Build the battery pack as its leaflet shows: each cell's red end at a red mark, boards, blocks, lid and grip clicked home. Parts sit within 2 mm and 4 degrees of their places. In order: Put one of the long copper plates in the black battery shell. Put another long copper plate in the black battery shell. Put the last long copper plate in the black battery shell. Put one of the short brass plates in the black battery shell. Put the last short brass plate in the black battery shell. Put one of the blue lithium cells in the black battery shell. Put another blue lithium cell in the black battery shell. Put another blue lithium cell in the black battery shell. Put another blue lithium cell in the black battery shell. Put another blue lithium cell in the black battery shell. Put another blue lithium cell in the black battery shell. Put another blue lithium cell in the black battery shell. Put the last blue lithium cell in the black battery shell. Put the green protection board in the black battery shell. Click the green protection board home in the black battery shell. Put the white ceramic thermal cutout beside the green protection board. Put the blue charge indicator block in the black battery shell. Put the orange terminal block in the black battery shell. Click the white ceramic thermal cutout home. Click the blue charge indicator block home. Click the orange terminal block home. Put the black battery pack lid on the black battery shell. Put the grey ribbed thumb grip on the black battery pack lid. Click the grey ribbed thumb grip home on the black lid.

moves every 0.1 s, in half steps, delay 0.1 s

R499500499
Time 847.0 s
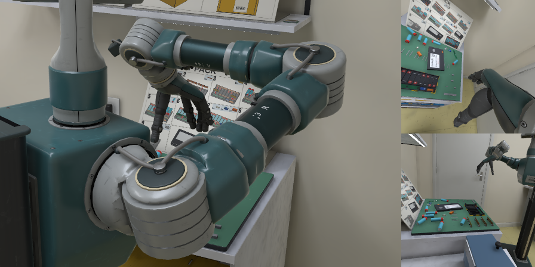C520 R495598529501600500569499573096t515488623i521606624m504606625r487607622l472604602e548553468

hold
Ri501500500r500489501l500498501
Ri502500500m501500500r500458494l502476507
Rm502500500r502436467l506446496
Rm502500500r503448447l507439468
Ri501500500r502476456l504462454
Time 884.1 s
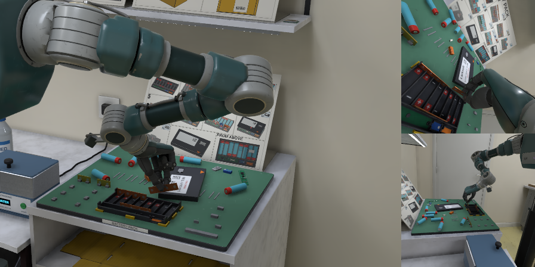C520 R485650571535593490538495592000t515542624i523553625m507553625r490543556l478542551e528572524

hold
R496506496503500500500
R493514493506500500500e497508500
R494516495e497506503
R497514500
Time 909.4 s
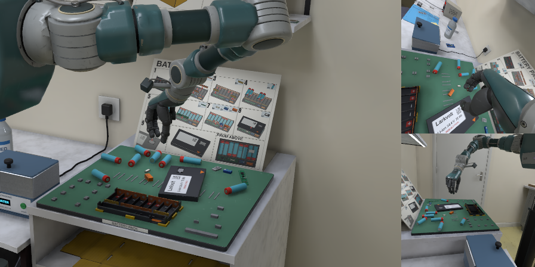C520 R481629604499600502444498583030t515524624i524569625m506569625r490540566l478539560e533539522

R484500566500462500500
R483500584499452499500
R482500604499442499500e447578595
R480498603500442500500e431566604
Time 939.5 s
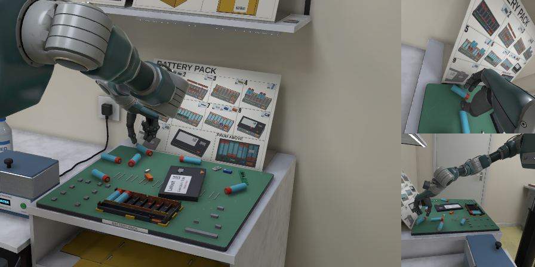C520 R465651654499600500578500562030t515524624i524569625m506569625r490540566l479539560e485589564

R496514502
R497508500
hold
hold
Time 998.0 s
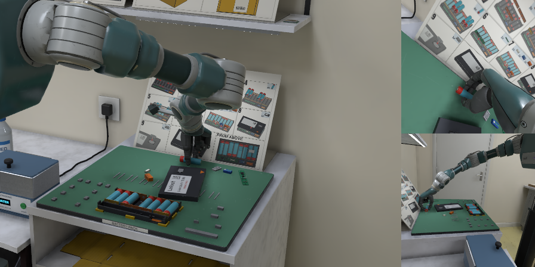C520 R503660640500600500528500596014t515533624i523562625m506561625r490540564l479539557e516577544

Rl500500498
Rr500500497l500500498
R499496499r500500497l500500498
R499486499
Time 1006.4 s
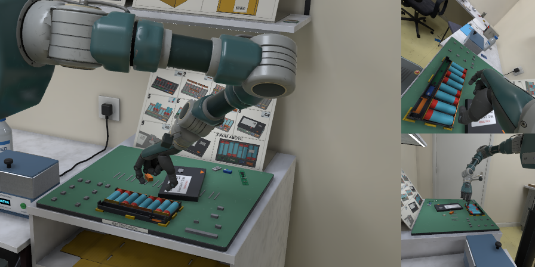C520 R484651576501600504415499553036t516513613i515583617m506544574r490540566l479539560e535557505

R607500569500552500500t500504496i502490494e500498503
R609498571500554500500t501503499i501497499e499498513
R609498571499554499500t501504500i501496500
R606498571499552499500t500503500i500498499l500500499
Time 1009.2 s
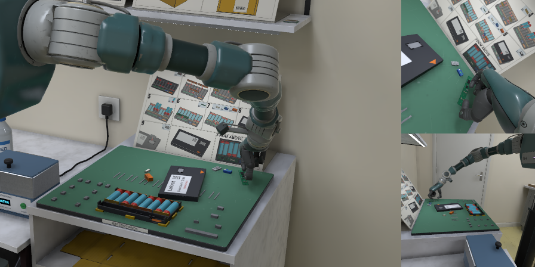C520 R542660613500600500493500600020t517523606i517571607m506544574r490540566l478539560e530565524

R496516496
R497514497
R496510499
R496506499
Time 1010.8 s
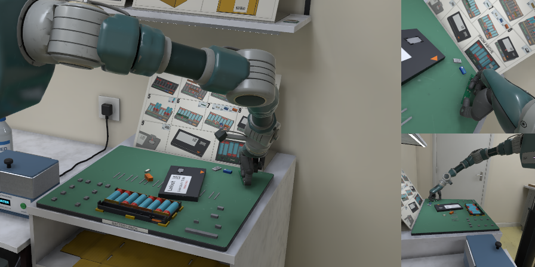C520 R541664613501600501494499600013t517527606i517566607m506544574r490540566l478539560e529568524

Rt500496500i501495500
Rt500499500i500499500r500500499
Rt500502499i500498499m500500498r500500498l501500498
Rt500506498i500497498m500500497r500500497l501500497
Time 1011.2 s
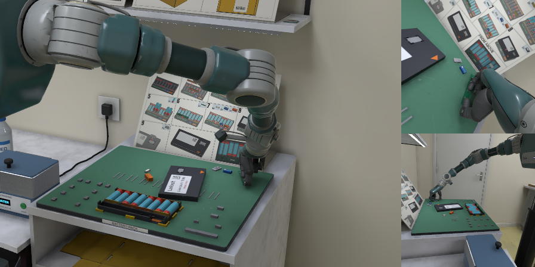C520 R542665613501600500494500600012t517526606i518562607m506544574r490540566l478539560e529568524

Rt500506498m500500497r500500497
Rt500506498i501493497m500500497r500500497l501500497
Rm500500497r500500497
Rm500500497r500500497l501501498
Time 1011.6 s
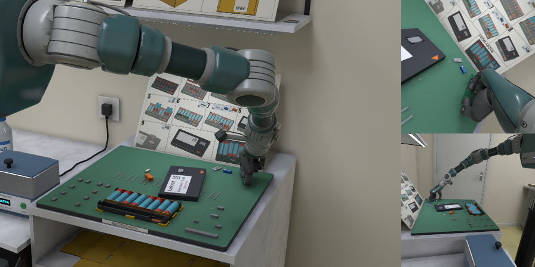C520 R541665612501600500494500600010t517529607i518564608m506544570r490540562l479539556e529568524

Ri501493497m500500497r500500497l500500498
hold
Rm500500497r500501497l500500498
hold
R496496499m500500497l500501498
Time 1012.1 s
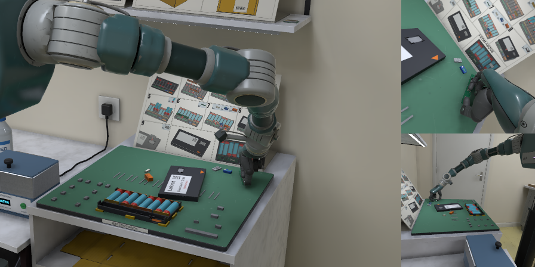C520 R541665612501600500494500600010t517529607i518564608m506544566r490540558l479540553e529568524

R496490499
R497478500m500501498r499501499l500501499e506486500
R497466497e508474497
R488456492500496500500e511468488
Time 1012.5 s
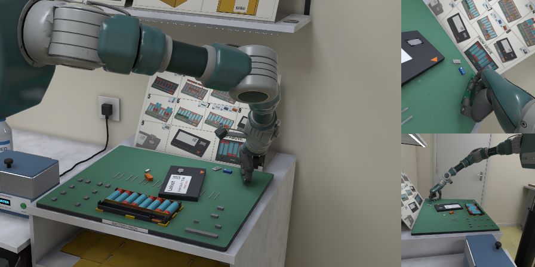C520 R541662613501600500494500600010t517529607i518564608m506544563r490541557l478541552e530566524

R478450486500492500500i501492497r500501499l500501499
R454460470500482500500
R432474453500472500500
R413488438500464500500
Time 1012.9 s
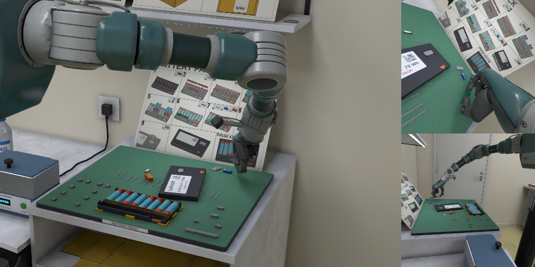C520 R535653608501600501484500599011t517529607i518563608m506545563r490542556l478542551e533558519

R401496430499460501500e509492457
R398498428497458500500e507494463
R397498429500456500500e505498461
R396500428499456501500e504504460
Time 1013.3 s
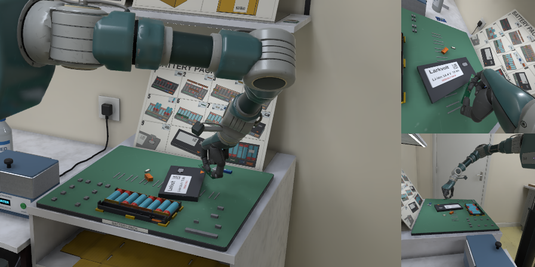C520 R514652593501600500455500589011t517529607i518563608m506545563r490542556l478542551e535555509

R394498426499456501500e501506472
R394498426499456501500e500504482
R396500428499456501500e501502487
R400500429497458500500e499506499
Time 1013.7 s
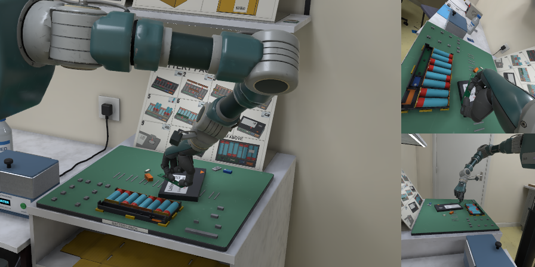C520 R492652577501600500428500570011t517529607i518563608m506545563r490542556l478542551e536555503

R404500433499460499500e499508501
R413500441500464500500e499516499
R427502450499470501500
R446508462499478501500
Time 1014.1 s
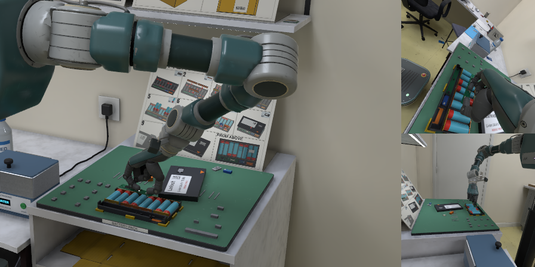C520 R473653564501600500411501546011t517529607i518563608m506545563r490542556l478542551e536557503

R462514474499484501500
R476520484
R487520491500496500500
R493514496
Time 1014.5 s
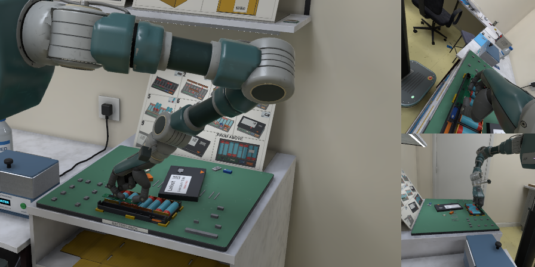C520 R466656559501600500407501537011t517529607i518563608m506545563r490542556l478542551e535559506

R496508499
hold
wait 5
R497500500
R497502500
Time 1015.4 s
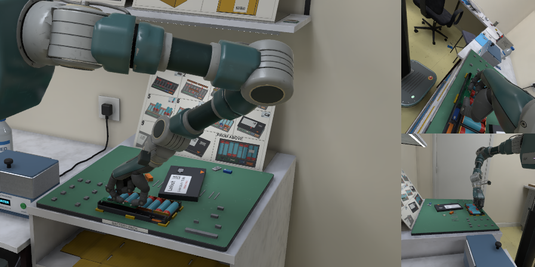C520 R466658558501600500407501537011t517529607i518563608m506545563r490542556l478542551e535561507

hold
hold
hold
R496504499497500497500
R496510499494502495500
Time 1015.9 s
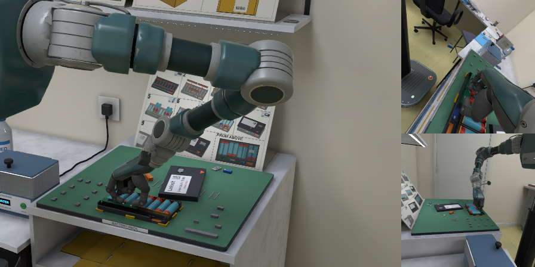C520 R466658559501600500407501537011t517529607i518563608m506545563r490542556l478542551e535561507

R497512500
R497510497499500499500
R497508497
R496506499500498500500
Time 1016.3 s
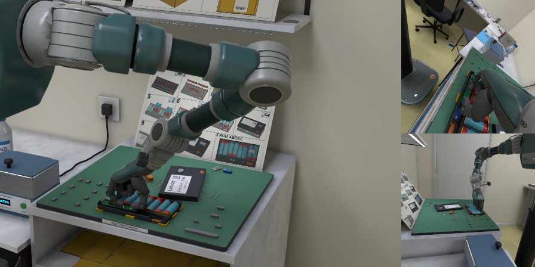C520 R466661559503600497407504537011t517529607i518563608m506545563r490542556l478542551e534562509

R497502500500494500500
R497500500500490500500
R497502500
R496502499501502501500
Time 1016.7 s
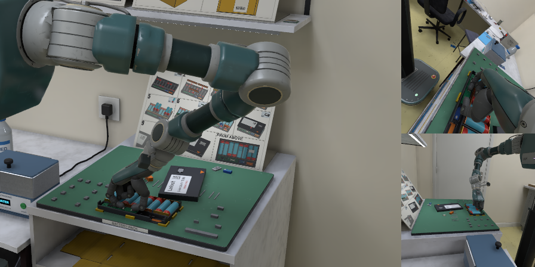C520 R466662559503600497406504533011t518529607i518563608m506545563r490542556l478542551e534562511

R497502497502506504500
R497502497502502504500
R499504499502500504500
R497502500502500504500
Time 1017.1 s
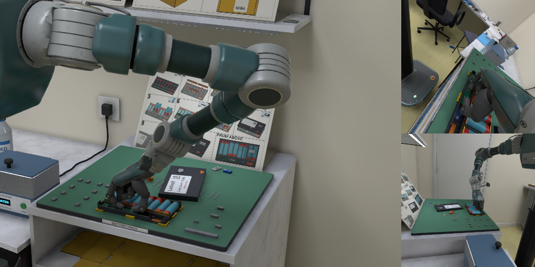C520 R466662558500600498406501534011t518529607i518563608m506545563r490542556l478542551e534563510

Rt498505497r500501500
R497500497
hold
hold
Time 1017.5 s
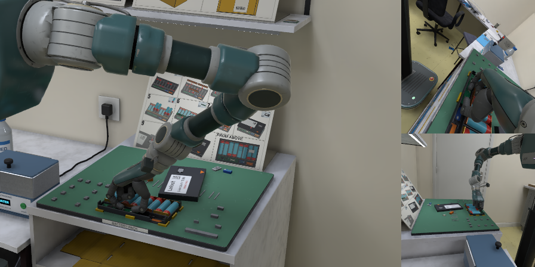C520 R466662558499600499406499535011t517529607i518563608m506545563r490543556l478542551e534563509

Rt499504498i501494497
Rt500501499i501498499
Rt500499500i500501500
Rt500498500
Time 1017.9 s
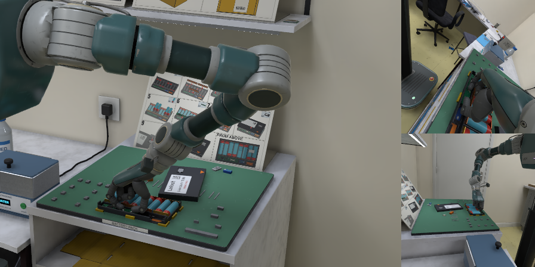C520 R466662558499600499406499535011t517529607i518564608m506545563r490543556l478542551e534563509

Rt499497500i499502500
Rt499496501i499503500
Rt499494502i499506500m500500502r500499501l500499501
R497500500t500494501m500499506r500500503
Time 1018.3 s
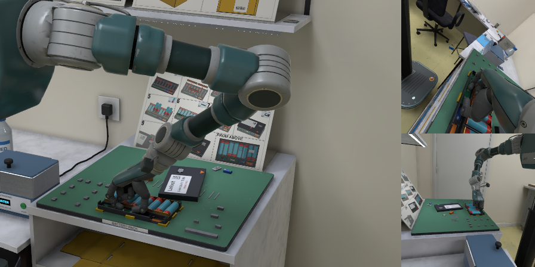C520 R466662558499600499406499534013t517527606i517566609m506545563r490543556l478542551e534563509

Rt500494500i500502499r500499504l501498505
Ri500500499m500500506r500498507l501499504
Rt500496500m500500506l501498504
Rr500499505l501498503
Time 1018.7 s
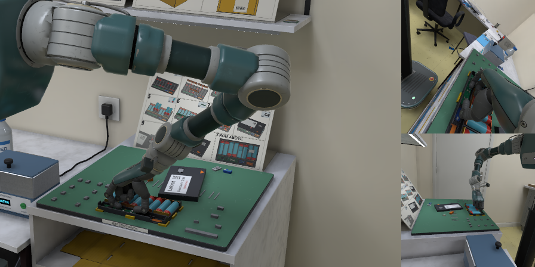C520 R466662559499600499406499534019t517523606i517570608m506544569r490541561l479540555e534564509

R496496499r500500502l501499503
R496492499m500500501r500500502
R496488499t500502500
R487492502501502501500t500504500l500501501
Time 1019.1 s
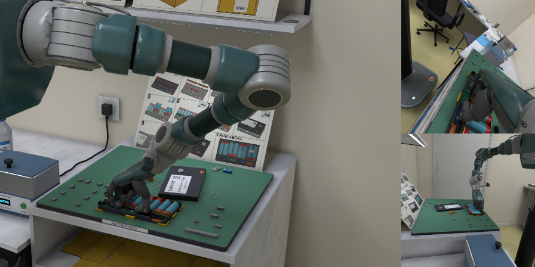C520 R466662558499600498406499534021t517520606i517569608m506544574r490540565l479538558e534563508

R479496505501504501500
R475500507503502500500e498500517
R475504507e496502523
R483510504500500500500
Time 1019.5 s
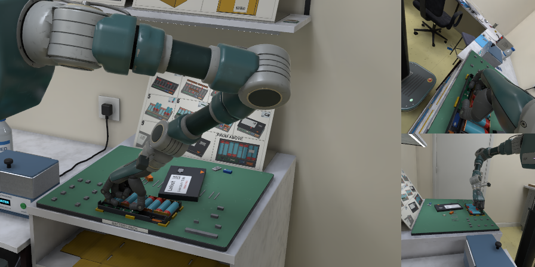C520 R463661560498600500407498536018t517524606i517569608m506544574r490540566l479539559e534563510

R493512499
R496512499
R496512499
R497514497
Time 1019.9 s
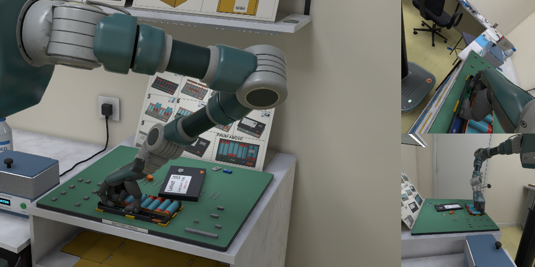C520 R461663560498600500407498536018t517524606i517569607m506544574r490540566l479539559e533565513

R497516497i500499500
Rt500503500i500497500m500500498r500500498l500500499
Rt501506499i501495499m500500497r500500497l500500497
Rm500500497
